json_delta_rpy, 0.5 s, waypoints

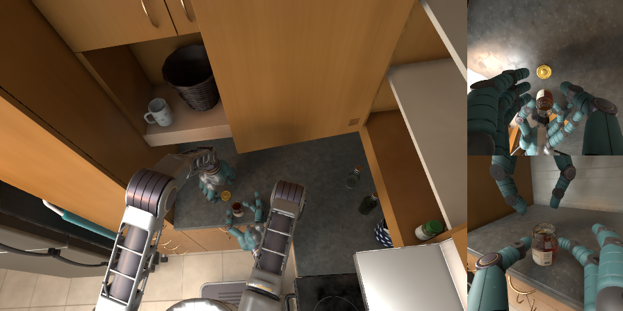R 598 -122 967, 90 40 -17, 41 -91 0, 61, tips 0 -46 231, 37 124 233, 0 43 234, -37 124 232. L 701 -53 1042, 0 0 -100, 57 -82 0, 74, tips 0 53 232, 37 -50 235, 0 -50 235, -37 -50 235. Camera 130 -309 2390, 48 12 -87, -4 -99 -16

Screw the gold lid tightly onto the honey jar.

{"right": {"position": {"x": -0.6, "y": -1.3, "z": -2.4}, "rotation": {"roll": 0.0, "pitch": 0.3, "yaw": -0.1}, "grip": 0.23, "thumb": {"thumb_x": 0.0, "thumb_y": 28.8, "thumb_z": -8.8}, "middle": {"middle_x": 0.0, "middle_y": -41.9, "middle_z": -15.0}, "ring": {"ring_x": 0.0, "ring_y": 0.1, "ring_z": -0.3}}, "left": {"position": {"x": -2.4, "y": 3.1, "z": -107.7}, "rotation": {"roll": 0.0, "pitch": 0.1, "yaw": 0.0}, "thumb": {"thumb_x": 0.0, "thumb_y": 0.5, "thumb_z": -0.1}, "index": {"index_x": 0.0, "index_y": -0.3, "index_z": 0.0}, "middle": {"middle_x": 0.0, "middle_y": -0.3, "middle_z": 0.0}, "ring": {"ring_x": 0.0, "ring_y": -0.3, "ring_z": 0.0}}}
